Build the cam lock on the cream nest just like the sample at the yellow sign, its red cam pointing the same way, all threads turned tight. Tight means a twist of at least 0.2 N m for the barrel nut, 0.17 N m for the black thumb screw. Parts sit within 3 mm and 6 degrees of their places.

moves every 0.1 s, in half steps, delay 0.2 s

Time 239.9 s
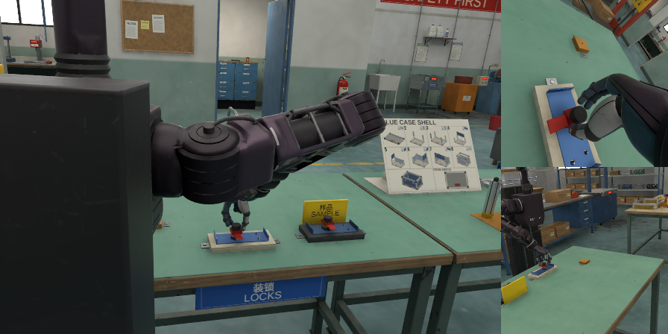C518 R498613480501600500413501549032t513517604i520561605m506562605r492534556l482533550e552536424

R497498499501386502500
R496500500501378502500e442524570
R497500499500376500500
R497498499499382498500e420490580
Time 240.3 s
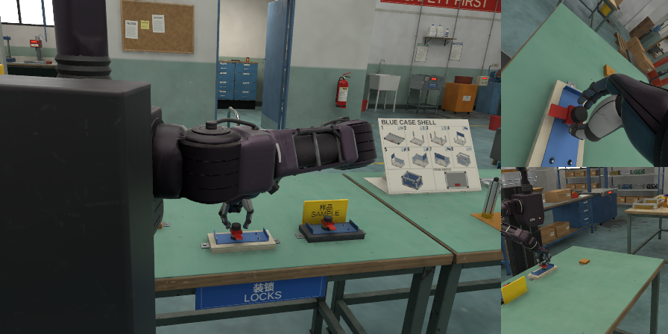C518 R498613479500600500401500489032t513517604i520561605m506562605r492534556l482533550e546546431

R496502498499396498500
R497498499501408497500
R500498500501434497500e409420554
R503494501
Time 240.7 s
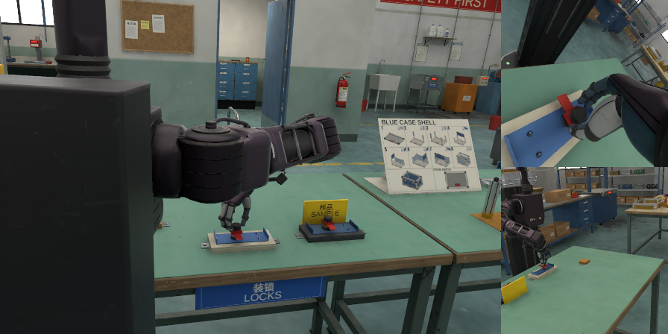C518 R498614479499600500434499425032t513517604i520561605m506562605r492534556l482533550e531541445

R502496499501490497500
hold
hold
hold
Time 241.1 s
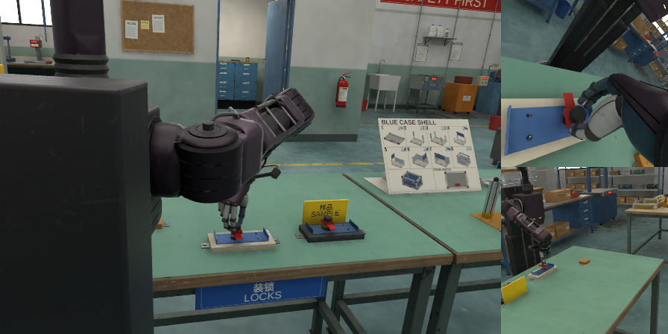C518 R498613479500600500453500412032t513517604i520561605m506562605r492534556l482533550e523534449

R497500499502504499500t500503500i500497500m500498500
R499500498502506499500t500510500i500494500m500490500
R499500498500510500500t500505500e511508495
R499498498500512500500t500505500i499494500m500495500e516510492
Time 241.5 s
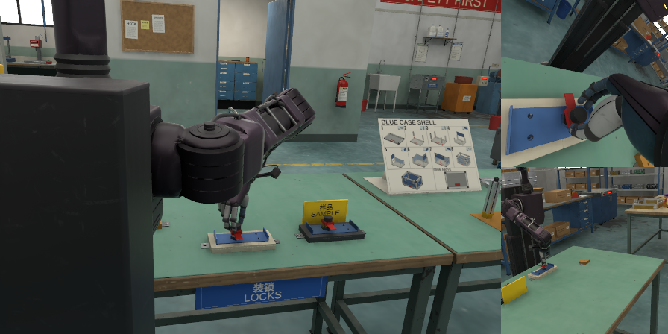C518 R498613479500600500451500413029t513518604i520560606m506560605r492534556l482533550e524534449

R499500498500522500500t500503499i499498499m499499499
R499500498500538500500t501510497i499496498m499496498r500500498l500500499e539518479
R496502498500570500500t502516495i499494498m499492497l501500498e565528460
R498502497500600500500t502512497i499495499m500494498r500500497e591538435
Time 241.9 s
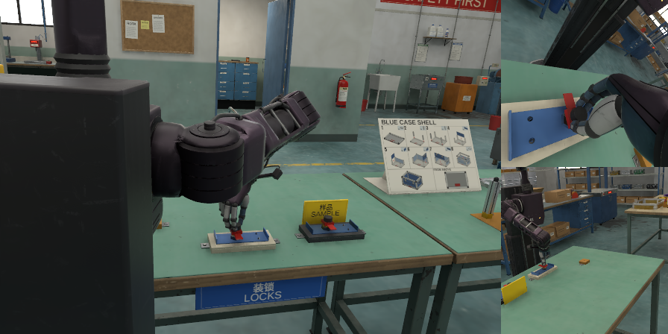C518 R498613479500600500442500418021t512522605i520555605m505556605r492534556l482533550e528536446

R498500497502618499500t501513497i499494499m500494498l501500498e598532419
R499500498502622499500t502514496i499494498r500500498l500500498e589522415
R499500498503622501500t502516495i499493498m500493497r500500498l500500498
R499500498501618502500t502517495i499492498m500492497r500500498l500500498
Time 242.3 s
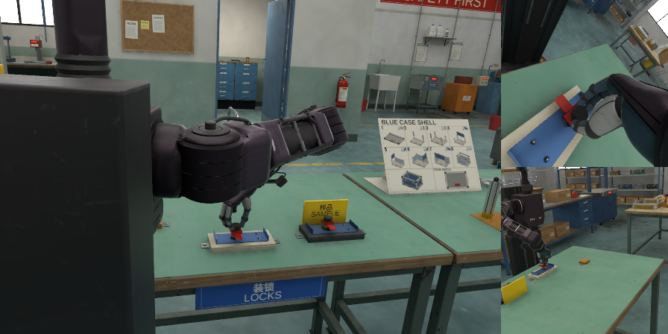C518 R498613479501600500404501471018t512523604i520554605m505555605r492534553l483533547e545541433

R497500499501594502500r500500498
R497500499501564502500r500500498l500500498e510462482
R497500499503544501500
R497500499500540500500t503514496i499494498m499493498r499500498l500501498
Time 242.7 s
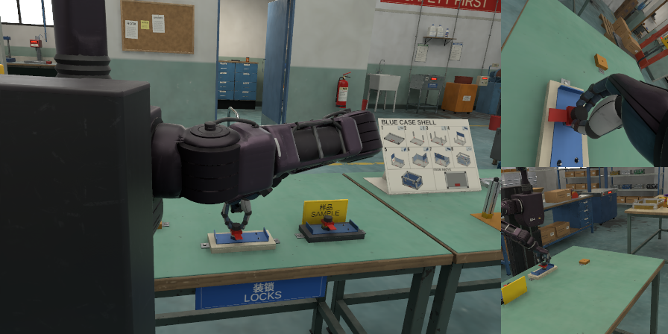C518 R498613479501600500410501543018t512524604i520554605m506555605r492534550l482533545e552537424

R497500499500540500500t502511497i499495499m499495498e484454512
R497500499500538500500r500501498e488462507
R496500498500540500500t502513497r500501499l500501499e499488498
R496500498498542501500t502512497i499495498r500501499
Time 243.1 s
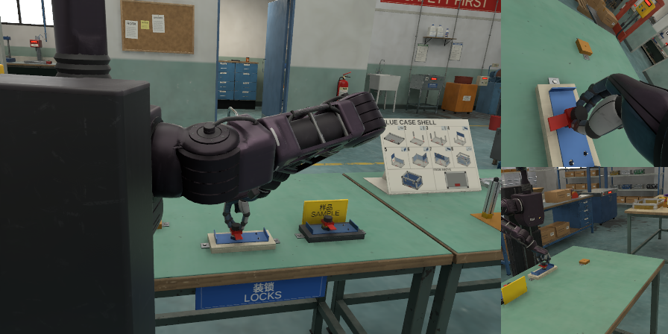C518 R498613479501600500422500563018t512523604i520554605m505554605r491534548l482534543e550528426

R496500498500544500500t503514496i499494498m500494498r500501499
R497500499500544500500t503516495m500493497e528566469
R498500501502546499500t504517495i499493498m500492497r500501500
R500500500500554500500
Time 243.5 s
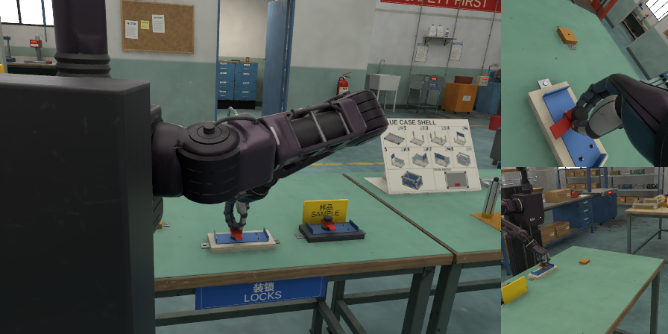C518 R498613479500600500441500581018t511523604i520554605m505555605r492535547l482535542e553535422

R498500501499580498500
R498500501500606500500
R498500501502620499500e462534554
R498500501502624499500e442506578
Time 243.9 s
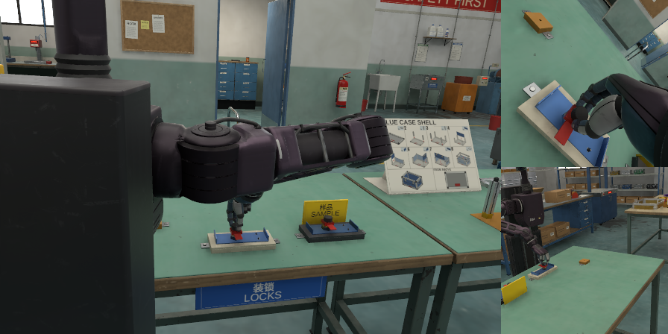C518 R498614479500600499481501598018t512524604i520554605m505555605r492536547l482535542e553543423

R494502499499622498500
R497500499499620498500e379396612
R500500500500620496500e358386601
R503498501500624496500e364414576
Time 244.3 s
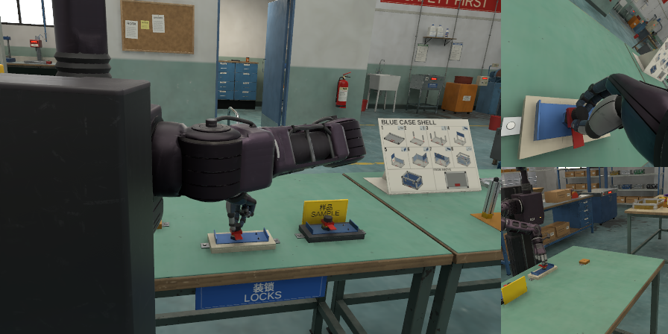C518 R498614479499600500557501582017t511524604i520554605m505555605r492536547l482535542e538537439

R502498499500626496500e389456552
R502498499499616498500e418480534
R499498498499576498500
R499498498
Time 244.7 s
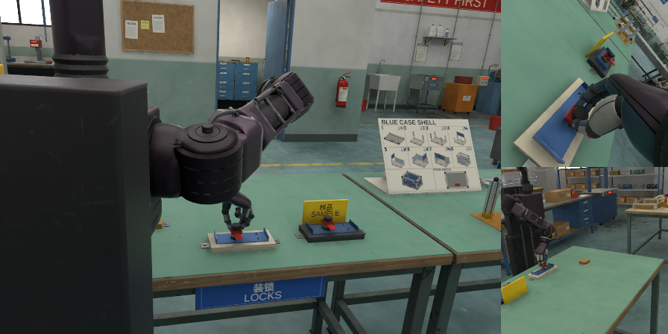C518 R498614479500600501599500516018t512524604i520554605m505555605r492536547l482535542e516525450

hold
Rt504514496i498494498m500493497
Rt504515495i498493498
Rt502507498i499497499m500496499e496492500
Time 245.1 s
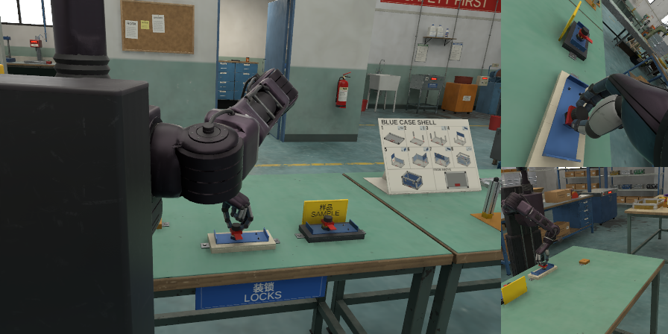C518 R498614480501600500600500493018t512524604i520554605m505555605r492536547l482535542e514525451

R499496498500496500500t499500500i501500500m500501500
R499496498500482500500t499498500i501502500m500503500e486476499
R499496498500466500500t500496500i501504500m500505500
R499498498500440500500t500495500i500506500m500506500r500500501l500499502
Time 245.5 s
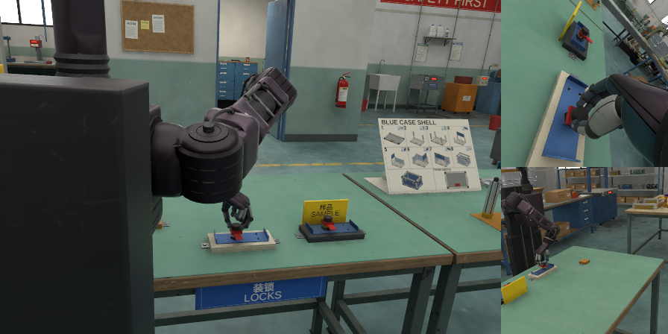C518 R498613480500600500600500497021t512521605i520555605m504556605r492536547l482535542e513523451

R499498498500410500500r500497503l500498504
R498500497499388498500m501502500r500498505l500499503e558488472
R495498496499378498500t501499500r500499503l501499505e587504458
R495500496498376501500t501500500r500500502e616530441
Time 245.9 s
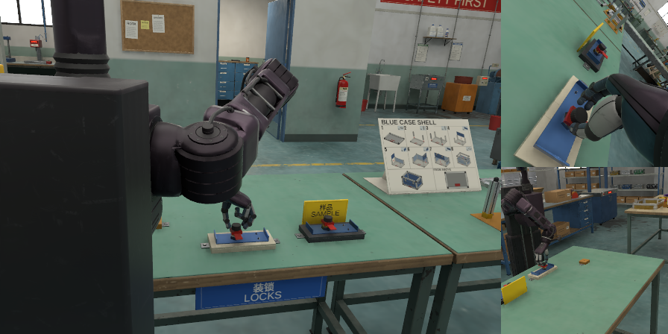C518 R499613480500600500592500540031t512517605i521560605m505561605r492534549l482533545e517519448

R496498498499376503500r500500502e634548420
R499500498501378502500e634560404
R499498498501378502500r500500502l500500501e616562398
R502498499500380500500i499501500r500500502e586548410
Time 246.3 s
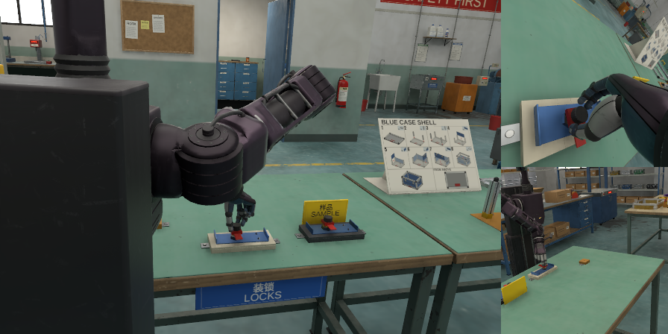C518 R498613479500600499524501597032t513517605i520561605m506562605r492534553l482533549e540526435

R502498499500384500500l500500501e545512444
R500500500501398502500e508480483
R499498503502424503500r500500501e494470501
R499498503501448502500
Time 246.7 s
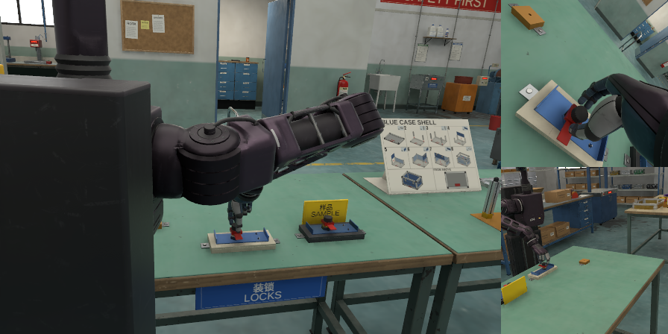C518 R498614479502600499456502590032t513517605i520562605m506562605r492534555l482533550e551530424

R501498502501458502500e498500501
R498498501502458499500
R497498499500458500500
R497500499500444500500e523578481
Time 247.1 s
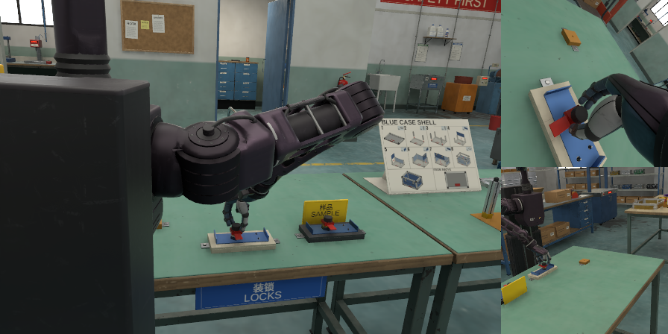C518 R499613479501600500427501568032t513517605i519562605m506562605r492533556l482533550e550529425

R499500498498424501500
R501500497500406500500
R497498499500392500500
R496498500500382500500
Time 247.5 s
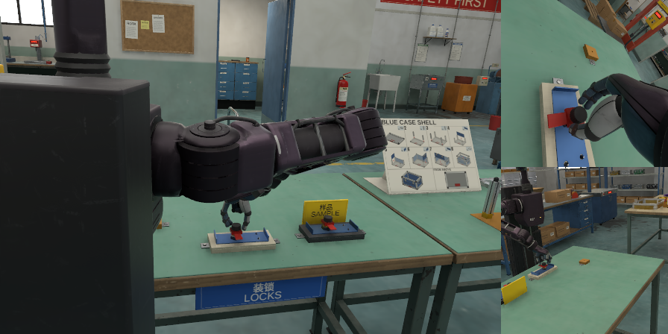C518 R499613479501600500403501525032t513517605i519562605m506562605r492533556l482533550e552542425

R496498500500378500500e433516578
R496500498500378500500e424500579
R496500498499390498500e416468577
R496500498499402498500
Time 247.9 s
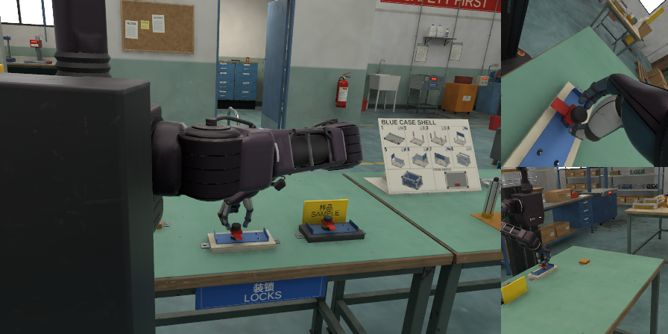C518 R498613479500600500409500458032t513517605i519562605m506562605r492533556l482533550e540546437

R500496500501422497500
R503496501501454497500e431444540
hold
hold
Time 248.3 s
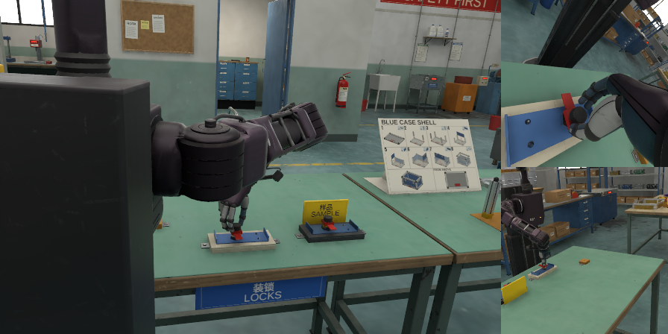C518 R498613479499600500450499414032t513517605i519562605m506562605r492533556l482533550e525536448

hold
hold
hold
R499498498502502499500t500505500i500491500m500491500
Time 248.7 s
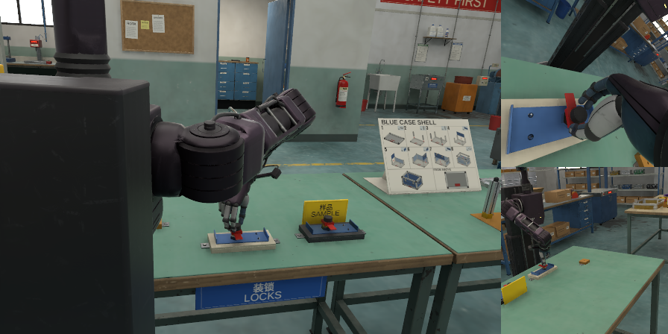C518 R498613479500600500452500412032t513517605i519562605m506562605r492533556l482533550e523534449

R498498497502504499500i500490500m500490500
R498498497500508500500t500505500i500495500m500495500e515510493
R499500498500512500500t500505500i500501500m500501500
R500500500500522500500t500502499i500498499m500498499
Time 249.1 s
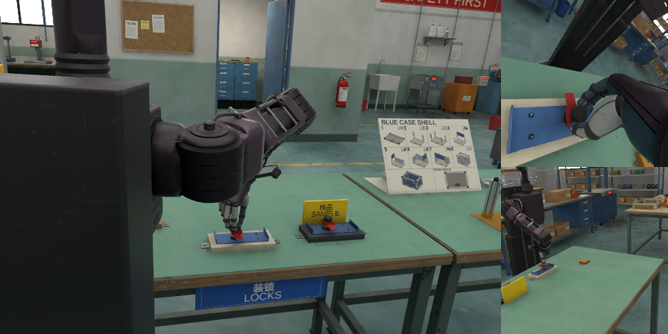C518 R498613479501600500451501413022t513521605i520555606m506555606r492533556l482533550e524534448

R499500498500538500500t501508498i500494499m499493498r500500498l500500499e535514481
R496502498500570500500t502513496i499490497m499489496l500500498e565526458
R498502497500600500500t502516495i499490497m499490496r500500497l501500498e594538431
R499500498503618501500t502517495l501500498e598532419
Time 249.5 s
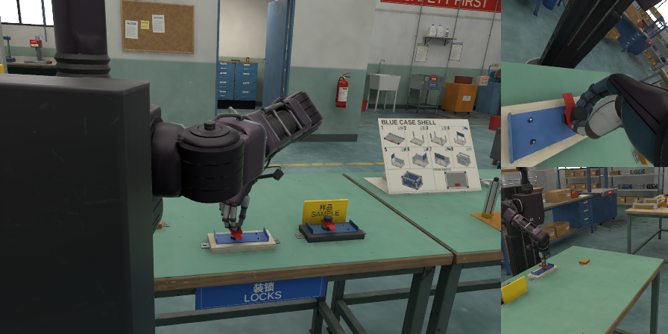C518 R498613479501600500435500424019t512522604i520554605m505554605r492534555l482533550e531537444

R500500500503624501500r500500498l501500498e591520411
R500500500503624501500m500491497r500500498l500500498
R499500498501618502500r500500498l500500498
R499500498501592502500
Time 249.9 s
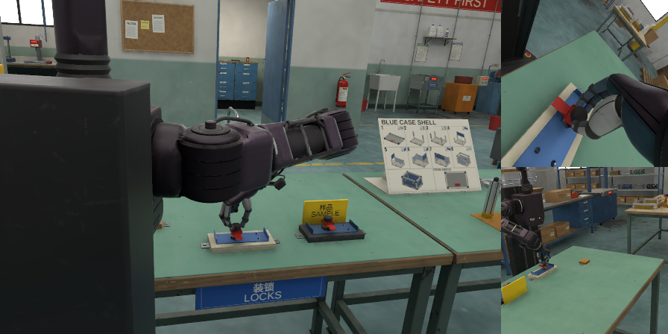C518 R498613479501600500400501490017t512523604i521553605m505553605r492533552l483533547e548541429

R499500498501562502500r500500498l500500498
R499500498500544500500e500462496
R497500499500540500500
R499500498500540500500r500501499l500501499
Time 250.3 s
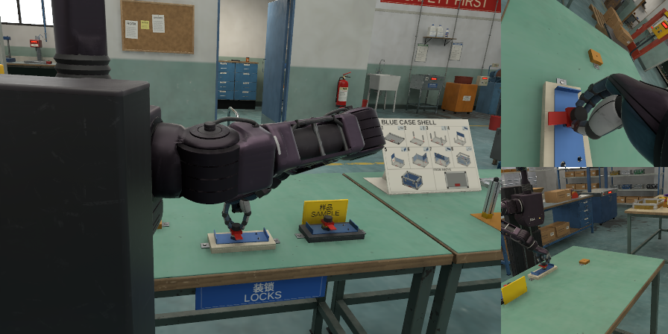C518 R498613479501600500411500546017t512523604i521553605m505554605r492533550l482533545e552535424

R499500498500538500500e488462507
R498500497500538500500e499488498
R498500497500540500500t503517495i498491497r499501499l500501499
R498500497500544500500
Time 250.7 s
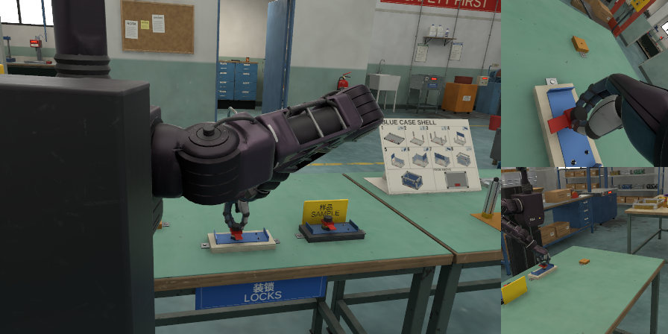C518 R498613479501600500425500567017t512523604i521553605m505553605r492534549l482534544e550528425

R499500498500546500500
R499500498500544500500
R499500498500550500500t504517495r500501499
R499500498500576500500e499538506
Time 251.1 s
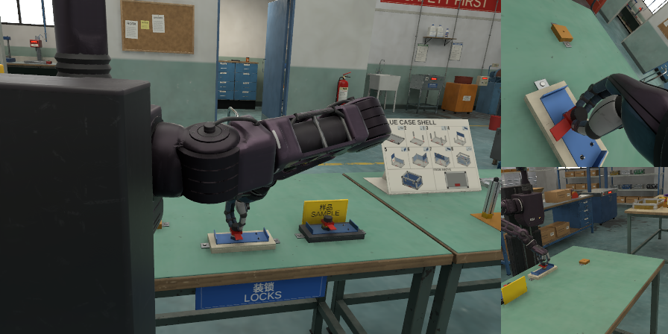C518 R498613479500600500447500585017t512523604i520553605m505553605r491535548l482535543e554536421

R499500498500604500500
R497500499502620499500e463526555
R497500499502626499500e440512579
R494502499499624498500
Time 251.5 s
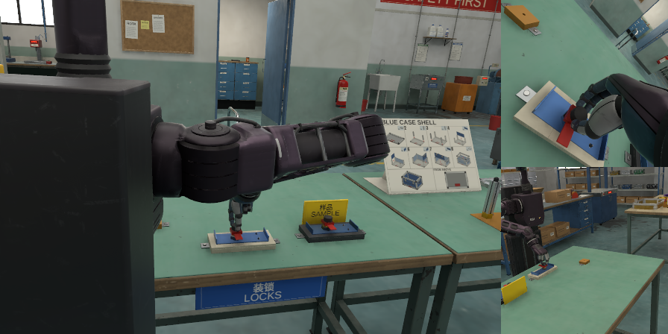C518 R498613479500600500498500600017t513523604i520553605m505553605r491536547l482535543e551542425

R496502498497624499500e383424607
R499500498499624498500e362394601
R500498500500626496500e361408580
R499498498500624496500e379444555
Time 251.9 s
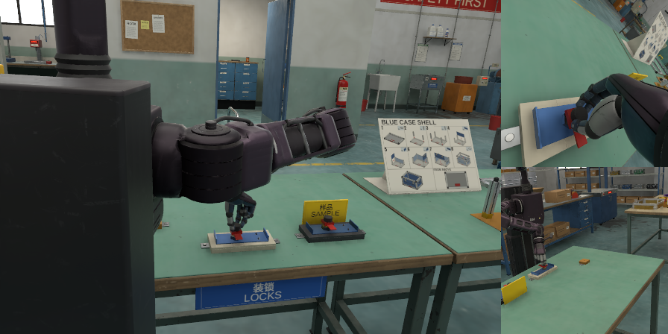C518 R498614479499600500578501562017t512523604i520553605m505554605r491536547l482535543e531531444

R499498498499612498500e399466538
R499498498499574498500e435478521
R497498499500534500500
hold
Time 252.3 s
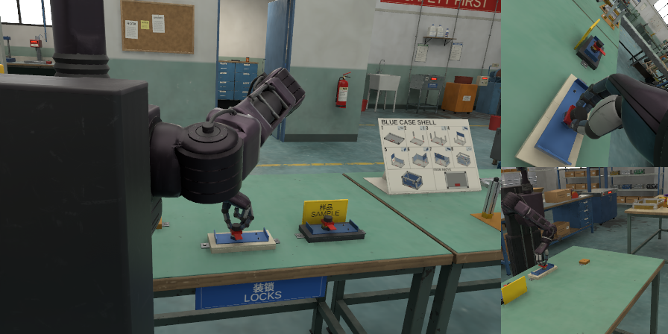C518 R498614479500600501600500501017t513523604i520553605m505553605r491536547l482535543e512523451

hold
Rt504516495r500501500
R497498499499496498500t502508498i499496499m500496498
R497496499499490498500t500499500i500501500m500501500r500499500
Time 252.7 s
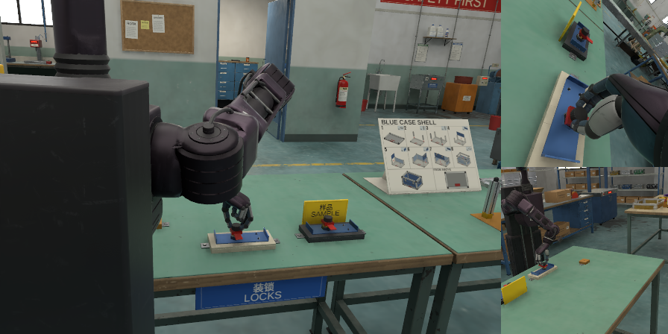C518 R498613479500600501600500493017t513523604i520553605m505553605r491536547l482535543e512523451

R497496499500476500500t500498500i500502500m500502500r500499500
R499498498500460500500t500496500i500504500m500504500
R499498498500428500500t500494500i500506500m500508500r500500501l500500501
R499500498497400499500t500495500r500499503l500499503
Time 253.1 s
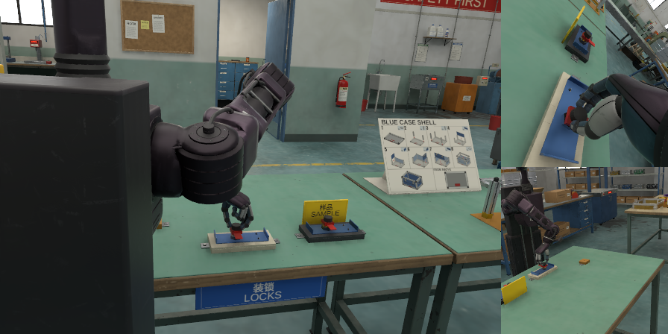C518 R498613480500600501600499504022t513521604i520555605m505555606r492535547l482535543e512521451

R498498497498382501500t500498500m500504500l501498504e574496464
R498500497500378500500r500499506l501499504e603514451
R498498497501376502500t500501500l500500503e617526435
R498500497500378500500l500500502e614530426
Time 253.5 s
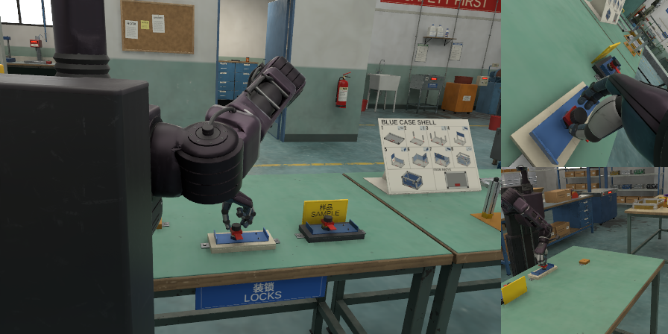C518 R498613480500600499576500565033t513516604i520561605m505562605r492534550l482533546e525520445

R496498498500378500500r500500502e606532416
R499498498500380500500l500500501
R500498500501394502500r500500501l500500501
R500498500501412502500
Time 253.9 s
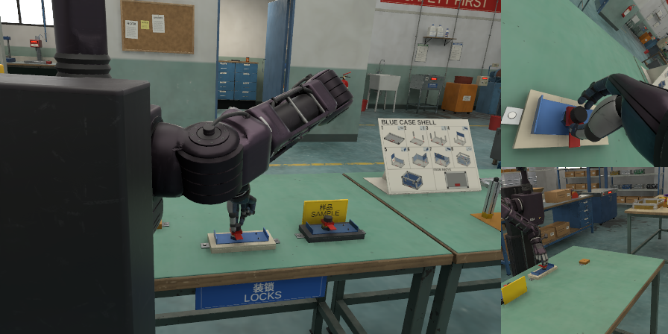C518 R498613479501600499505501600032t513517604i520561605m505562605r492534555l482533549e544525431

R500500500500422500500
R500500500500436500500
R498498501501448502500
R498498501501456502500
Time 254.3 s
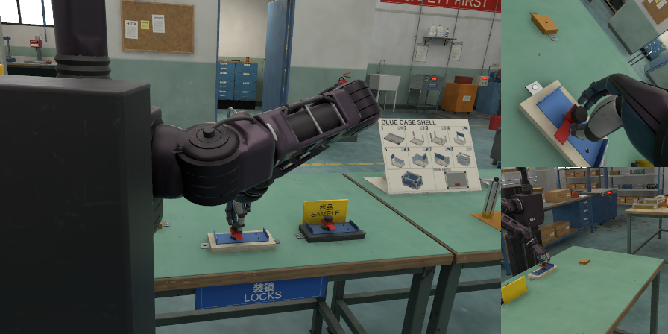C518 R498613479501600500448501586032t513517604i520561605m505562605r492534555l482533550e549527425

R501498502500458500500e507514496
R498500501500458500500
R496500498500456500500
R496500498500440500500e518578487
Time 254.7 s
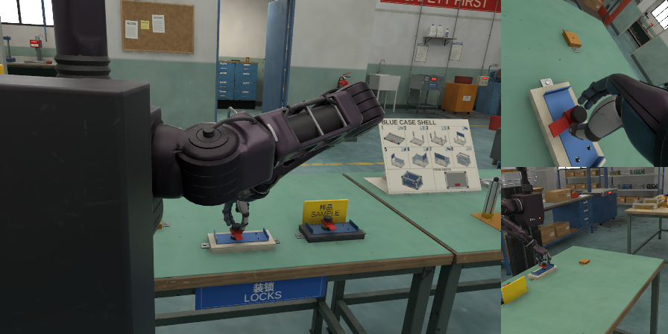C518 R499613480501600500426501567032t513517604i520561605m505562605r492534555l482533550e551530425

R499500498499418498500
R501500497500398500500
R497498499501384502500
R494498499500380500500e444524569
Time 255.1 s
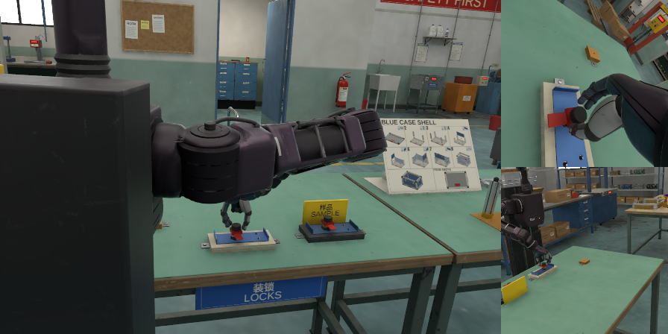C518 R499613479502600500404502528032t513517604i520561605m505562605r492534555l482533550e551543425

R494498499500376500500e430512578
R497500499499382498500e422490576
R496500498499392498500
R497500499499402498500
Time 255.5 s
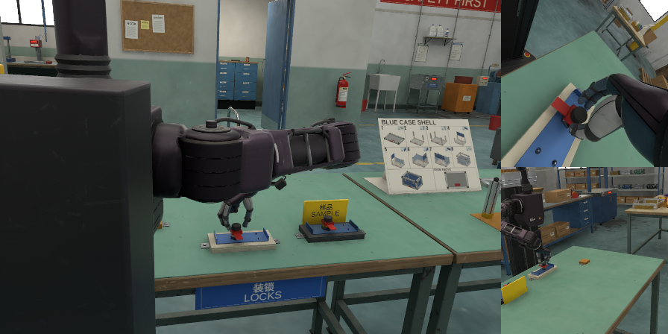C518 R498613479499600501412500452032t513517604i520561605m505562605r492534555l482533550e539546438

R500498500501430497500e404420558
R504494502
hold
hold
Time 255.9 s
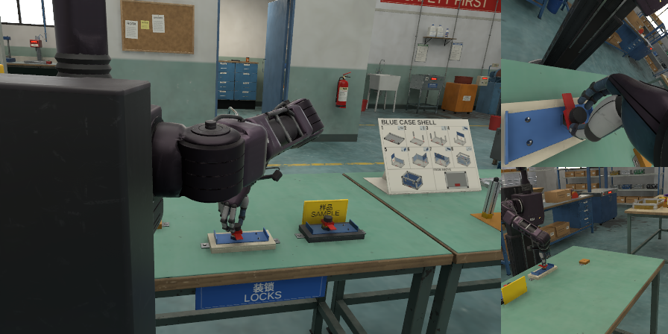C518 R498613479499600500452500412032t513517604i520561605m505562605r492534555l482533550e523534449

hold
hold
R497498499499502498500t500502500i500498500m500497500
R498498497499504498500t500506500i500495500m500494500
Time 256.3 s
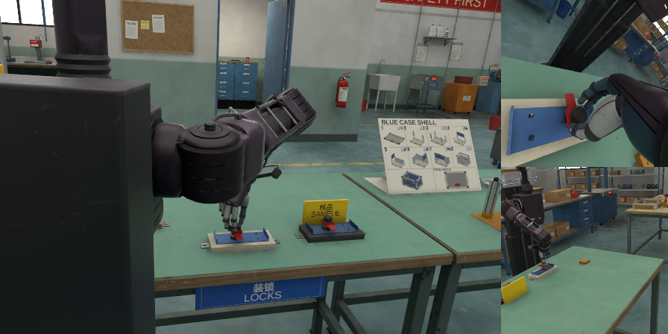C518 R498613479500600500452500412032t513517604i520561605m505562605r492534555l482533550e523534449

R498500497500508500500t500506499i499498500m500497499e511508495
R499500498502512499500t500503500i500496500m500496500e518510491
R499500498502522499500t500499500i500496500m500495500
R499500498500538500500e537516480
